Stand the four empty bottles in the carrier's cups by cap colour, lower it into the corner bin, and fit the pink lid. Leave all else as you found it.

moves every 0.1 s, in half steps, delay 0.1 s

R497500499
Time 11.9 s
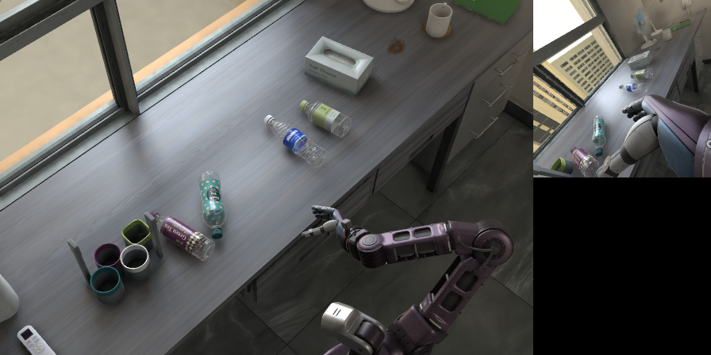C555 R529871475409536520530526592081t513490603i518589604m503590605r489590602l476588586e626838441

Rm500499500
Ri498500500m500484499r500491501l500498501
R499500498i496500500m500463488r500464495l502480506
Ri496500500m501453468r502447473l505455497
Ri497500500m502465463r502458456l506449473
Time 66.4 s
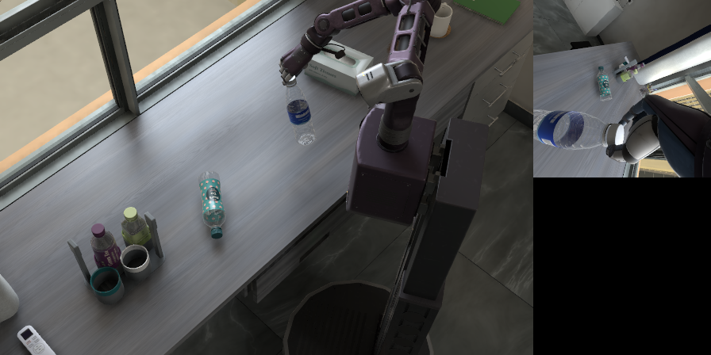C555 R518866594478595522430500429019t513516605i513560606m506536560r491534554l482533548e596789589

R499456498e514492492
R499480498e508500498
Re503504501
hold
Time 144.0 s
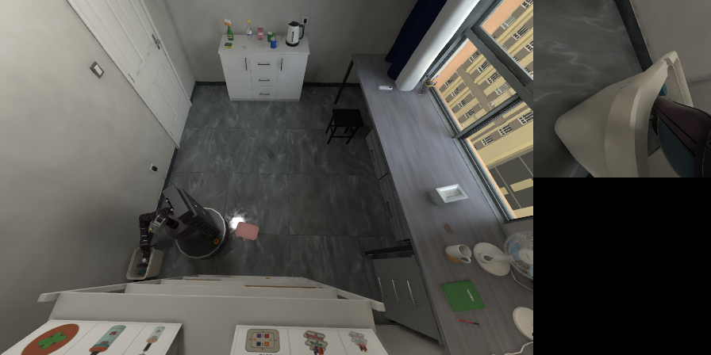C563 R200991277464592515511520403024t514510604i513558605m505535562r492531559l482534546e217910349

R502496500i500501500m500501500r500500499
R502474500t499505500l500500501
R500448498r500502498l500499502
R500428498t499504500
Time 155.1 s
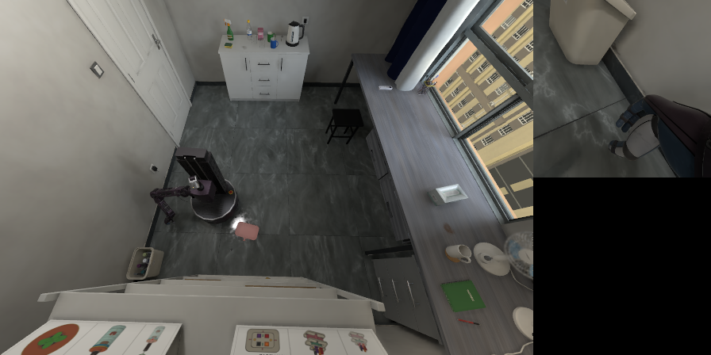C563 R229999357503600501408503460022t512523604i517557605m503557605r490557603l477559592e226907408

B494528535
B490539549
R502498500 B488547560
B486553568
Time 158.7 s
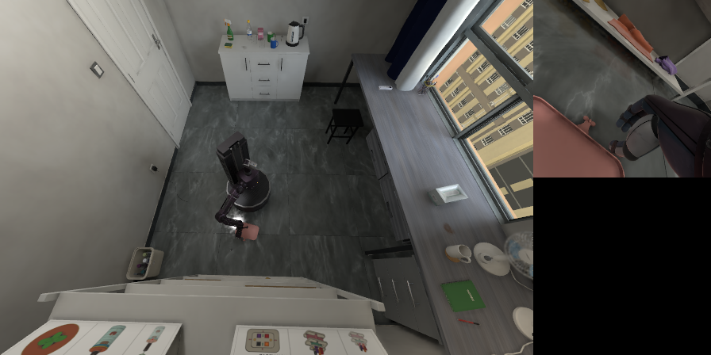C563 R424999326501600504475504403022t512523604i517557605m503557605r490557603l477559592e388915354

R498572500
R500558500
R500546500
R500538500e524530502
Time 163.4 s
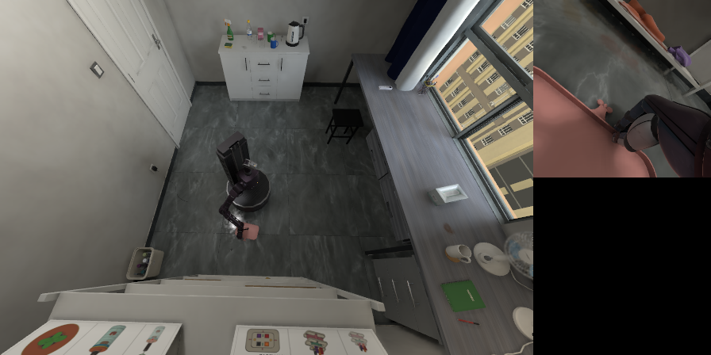C563 R424999326501600504476504403000t513534604i518544606m504545605r490545601l477540592e385951383

Re526546560
Re535546558
Re542544556
Rt502519492i498487494m500494497e545540550
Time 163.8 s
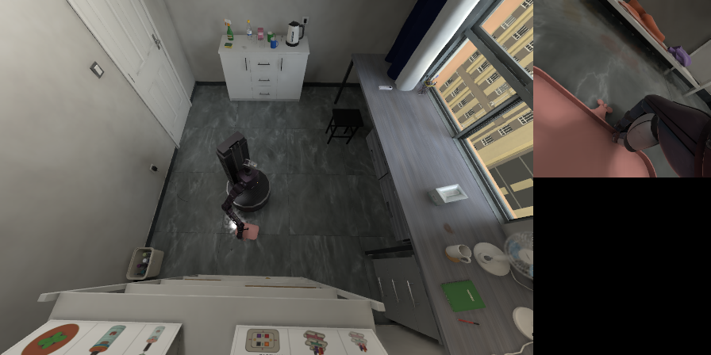C563 R424999326501600504476504403000t513534604i518543606m504545605r490545601l477540592e390960395

R498498500
R498494500
R500480500
R502460500
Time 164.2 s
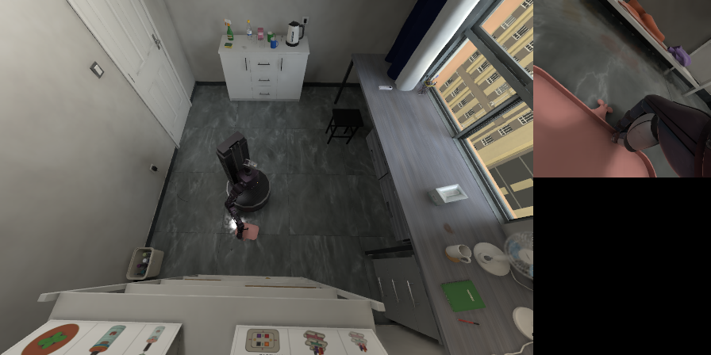C563 R423999326501600504476504403000t513534604i518543606m504544605r490545601l477540592e395965401

R500436498
R499414496498502501500t503520491i499487495m500495497
R500396485491502502500
R502388476485502502500
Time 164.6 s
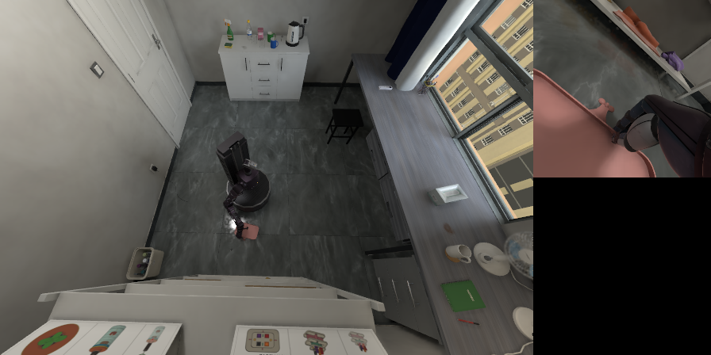C563 R423999326501600503476503403000t513533605i518543606m504544605r490544601l477540592e391963402

R501390463478502505500
R501398455471504507500
R500408449467506510500t502521491m500497499
R503412447467506510500e506496475
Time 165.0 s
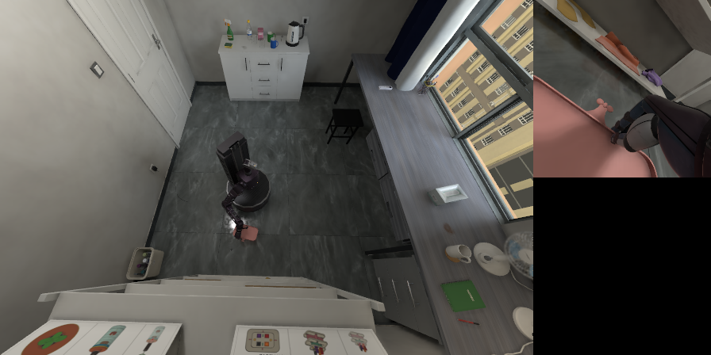C563 R423999319497599488474488404000t514532605i520542605m504543604r490544601l477540592e388961400

R502416449467506510500l501499499e514500479
R501418453467504510500e519504482
R500424457467504510500e518506484
R502428459467506510500e528512488
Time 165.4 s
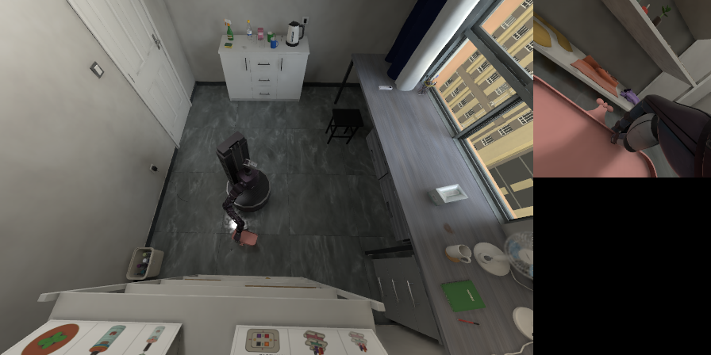C563 R423985309491594468472467410000t514532605i520542605m504543604r490544601l477540592e391961395

R502434466467506510500e536518495
R503440470466506512500e532514496
R502448474467508515500
R503452478467508515500l502499499
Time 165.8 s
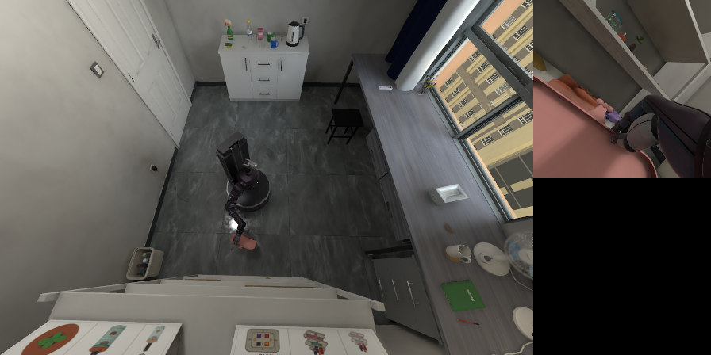C563 R423969299481582446472442423000t514532605i520542605m504543604r490544601l477540592e397963393

R502458482467508515500
R504460484467508515500
R503464488469508515500l498501500
R504466491469508515500
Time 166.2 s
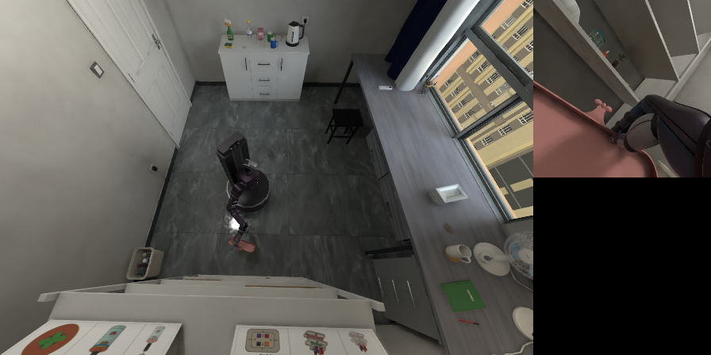C563 R423960295470565431475424440000t513532605i520541605m504544604r490545601l479539591e401964392

R504472493469510515500e512502493
R503476495469510515500
R503476497469510517500
R502478499469510517500
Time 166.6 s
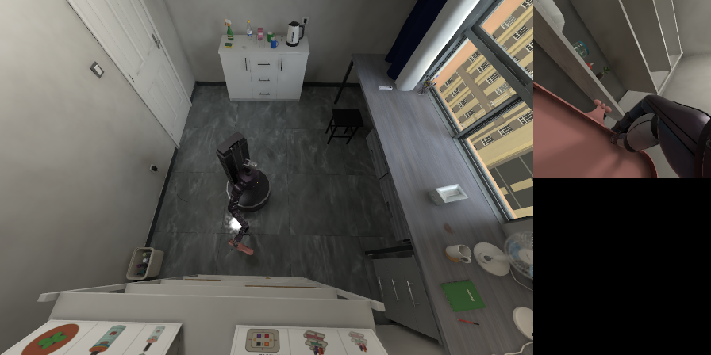C563 R424953293459546421481411459000t513532605i520541605m504544605r490545601l477541591e404965390

R504478499469510517500e520504493
R502478499469510517500e528506495
R503480497471510516500e532506496
R503480497471508516500e529504491
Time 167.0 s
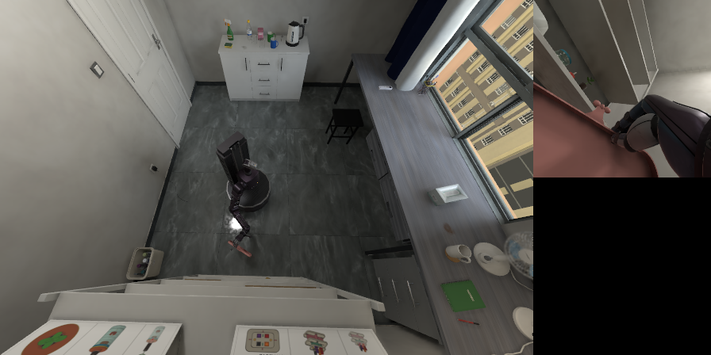C563 R424948292449523417490403480000t513532605i520541605m504544605r490546601l477541591e408966389

R502482499474508514500e522500487
R502484499478506513500e519498488
R502486499484504508500e516498492
R500490498488504505500e516500494
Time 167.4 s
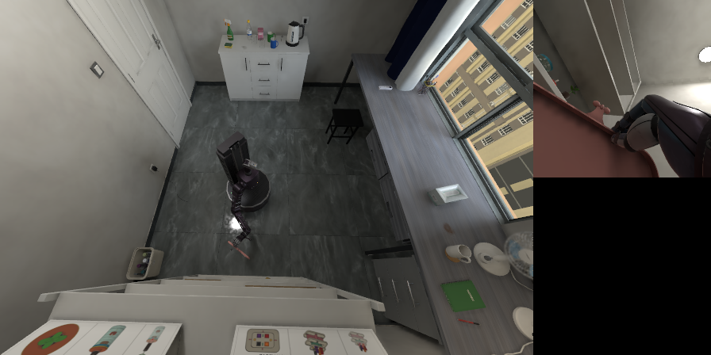C563 R424944292443502418499400498000t513532605i520541605m504544605r490546602l477541591e413966387

hold
R500498500498502501500
Rt504522491m500495498r500497498
hold
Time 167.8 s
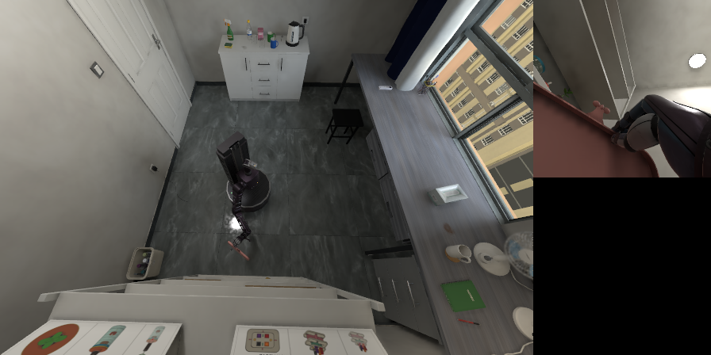C563 R424943291442497419502400503000t513532605i520541605m504544605r490546602l477541591e415966386

hold
hold
R500488502e500490500
R500470502e500474500
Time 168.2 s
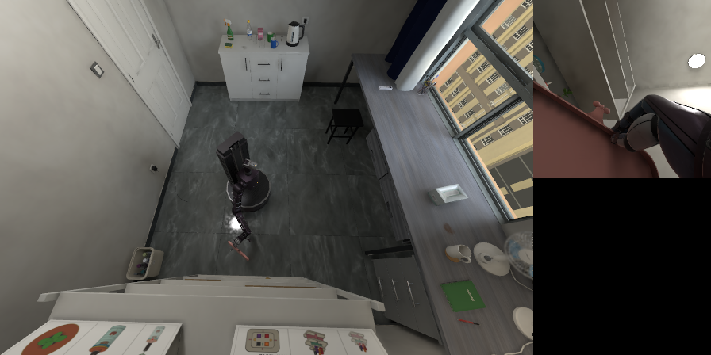C563 R424943291442497419502400503000t513532605i520541605m504544605r490546601l477541591e415966386

R501454502e500460500
R502446500e498454500
R500446500e498454500
R500450500e498456500
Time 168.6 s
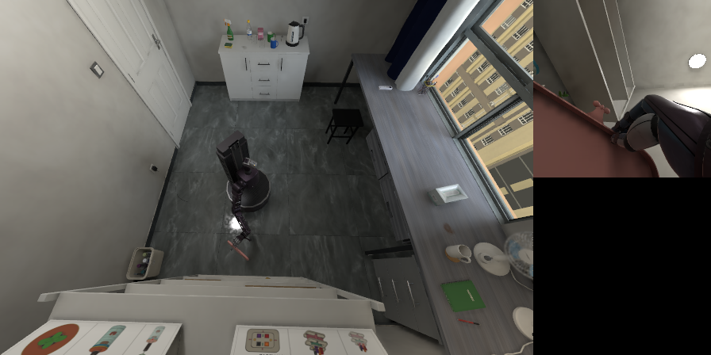C563 R424935292442497419502400503000t513532605i520541605m504544605r490546601l477541591e415959386

R500456500e500458500
R500460500e500458500
R500472502e502460500
hold
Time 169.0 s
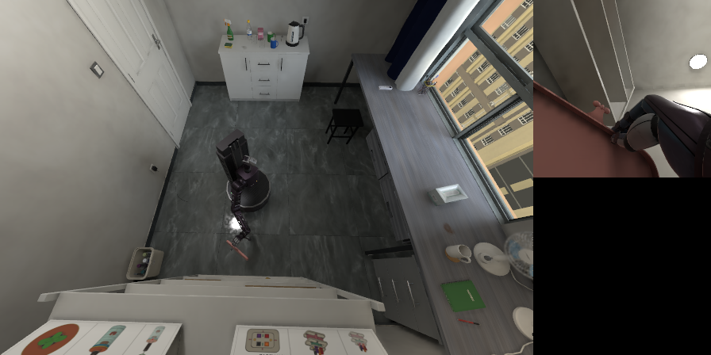C563 R424926291442497419502400503000t513532605i520541605m504544605r490546601l477541591e415950386

hold
R502498500
hold
hold
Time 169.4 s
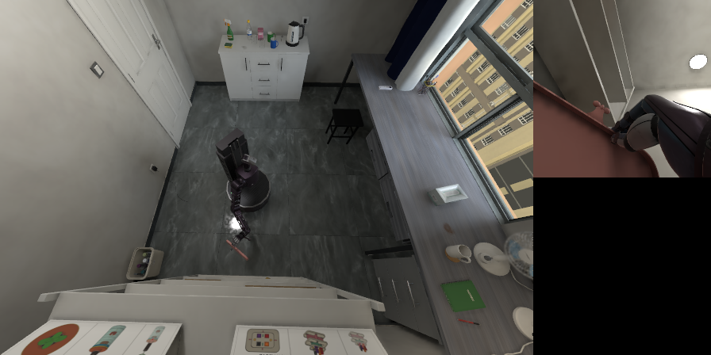C563 R424925292442497419502400503000t513532605i520541605m504544605r490546601l477541591e415948386

R498498500
R496498499e507502504
R486496499499502498500e509504506
R476496498499502496500e505504505
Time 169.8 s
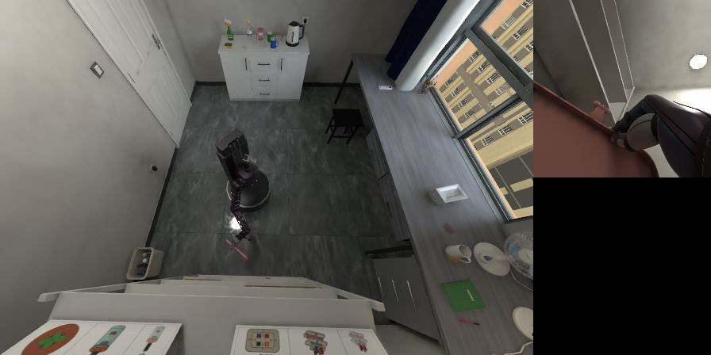C563 R424924291442497419502400503000t513532605i520541605m504544605r490546601l477541591e415948386

R461494492500502494500m500495497e494500500
R451494492498504493500
R445492490498506491500
R447494491498506491500
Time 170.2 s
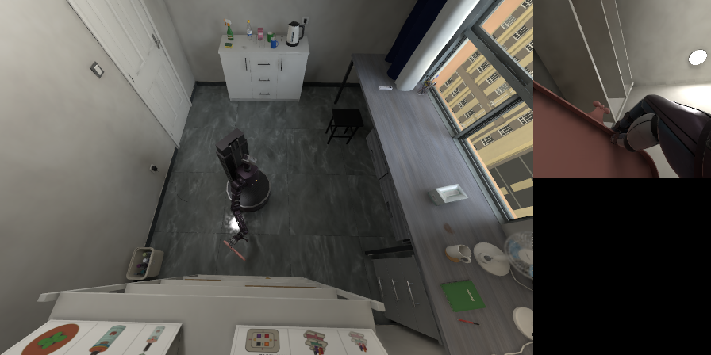C563 R418924290440498420498400503000t513532605i520541605m504544605r490546601l477541591e415948386

R455494491500504492500
R467496494500504494500
R480496497
R490498500
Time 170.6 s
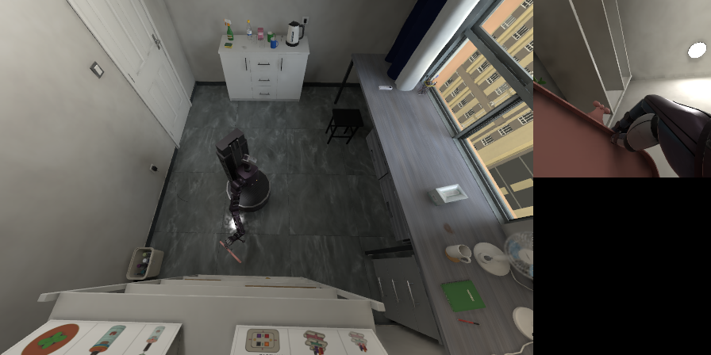C563 R407923288438501422493400504000t513532605i520541605m504544604r490545601l477541591e412947385

hold
hold
hold
B499499497
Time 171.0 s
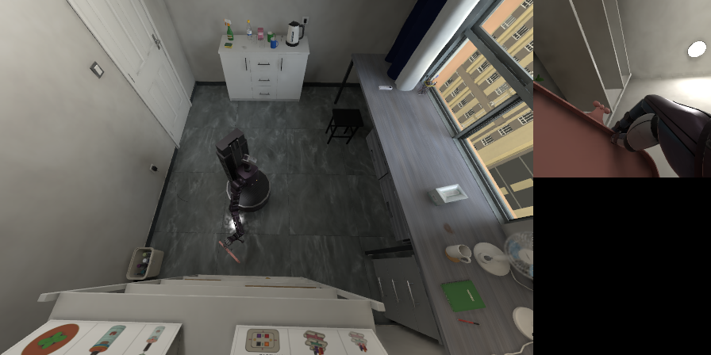C563 R406923288437502422492400504000t513532605i520541605m504544604r490545601l477541591e411947385

B498495488
B497489476
B495483464
B492478452
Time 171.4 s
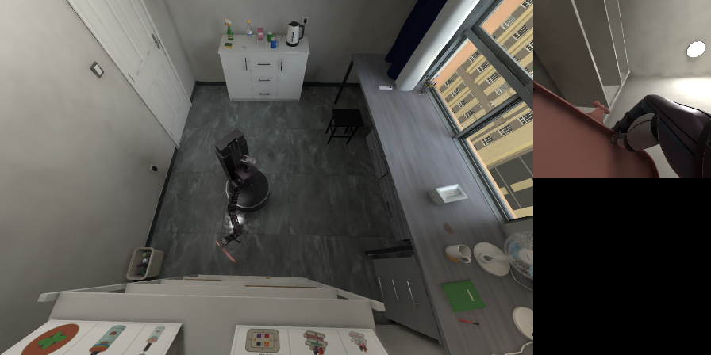C563 R394923288433502426492400505000t513532605i520541605m504544604r490545601l477541591e407947385

B490474442
B489471435
B488468429
B487467425
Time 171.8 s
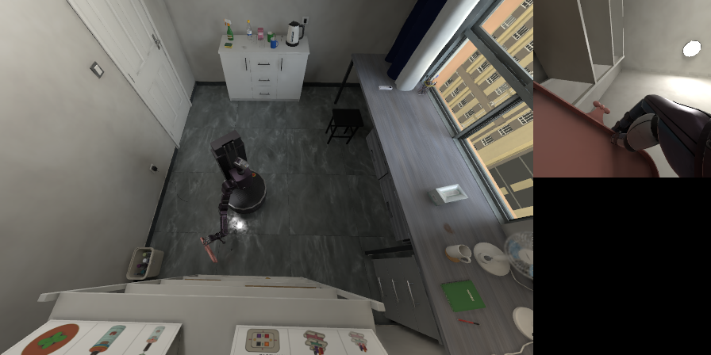C563 R359923293423502437493400506000t513532605i520541605m504544604r490545601l477541591e384947387

B486466423
Rm500494497 B487467424
B488469429
B489471434
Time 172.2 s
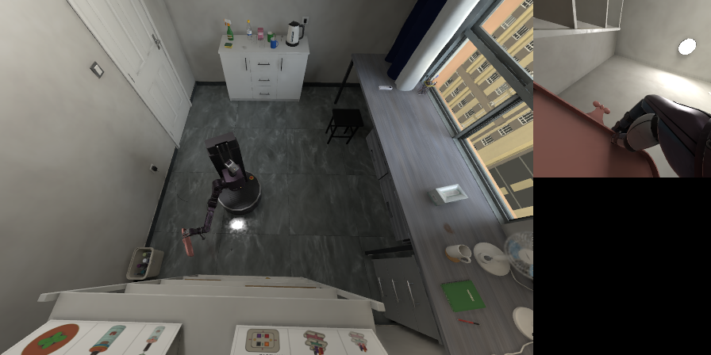C563 R309923310410502456495400507000t513532605i520541605m504544604r490545601l477541591e355947396

B490474442
B492478451
B494483462
B496488473
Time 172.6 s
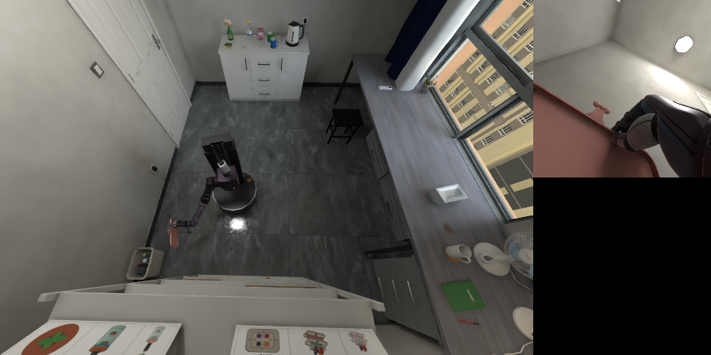C563 R270923333403502474496400508000t513532605i520541605m503544604r490545601l477541591e334947408

B498494486
B502497496
B508496498
B516491496
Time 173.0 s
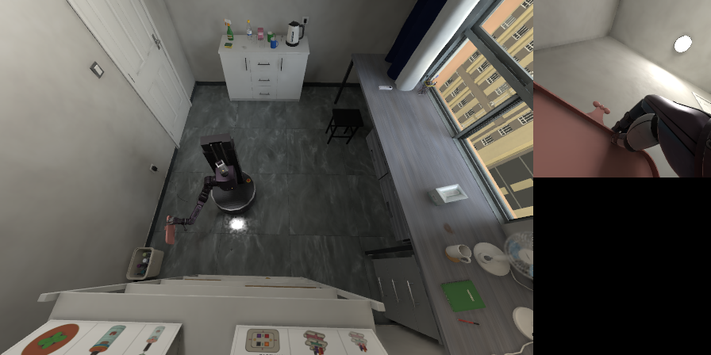C563 R264923339403501478497400508000t513532605i520541605m503544604r490545601l477541591e328947411

B525486493
B532482491
B538478488
B544474486
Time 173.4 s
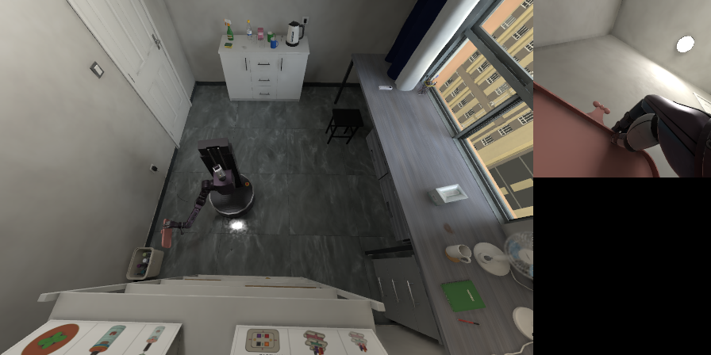C563 R256923329402502480497400508000t513532605i520541605m503544604r490545601l477541591e323947402

B550471485
B554469484
B558467482
Ri497488494m501494496 B559466481
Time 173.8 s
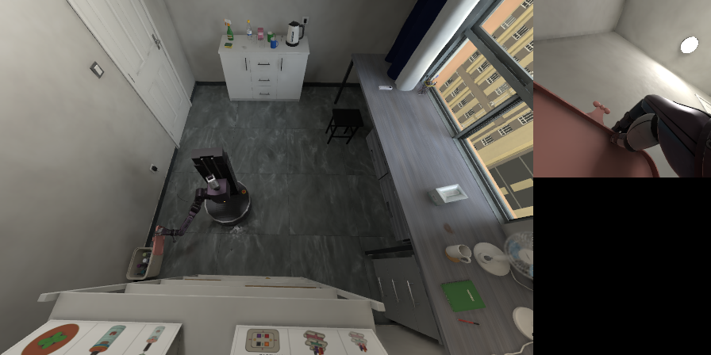C563 R241923312401502485497400508000t513532605i520541605m503544604r490545601l477541591e312947383

B560465481
Rt504522490i498490495 B559466482
Ri502493497m500495497l498501501 B558467483
B555468483
